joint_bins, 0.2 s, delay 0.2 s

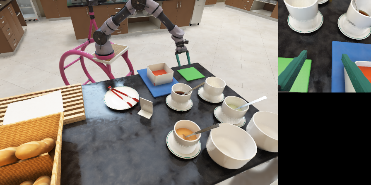R joints -14 44 2 88 -77 51 -86, 957 -47 163, 47 -49 -73, -71 -70 1, 80. Camera 1103 -1203 801, -33 69 -65, 90 43 0

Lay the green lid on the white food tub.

124 151 126 94 129 138 118 255
